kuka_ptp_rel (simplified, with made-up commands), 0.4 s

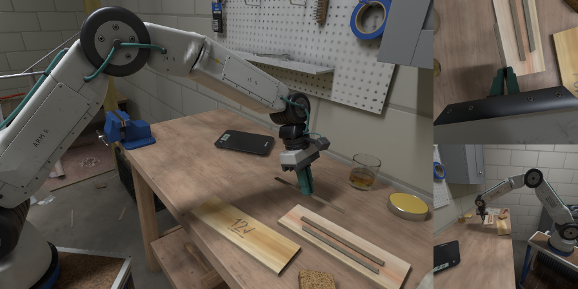R joints 61 37 83 -26 54 83, 510 -699 73, -24 -30 -92, -77 64 0, 8. Camera -109 -530 509, 89 11 -45, 12 -99 0

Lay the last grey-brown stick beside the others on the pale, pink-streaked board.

PTP_REL {A1 6.69, A2 3.89, A3 -5.42, A4 1.34, A5 -0.89, A6 -7.06}
GRIP(0.4)
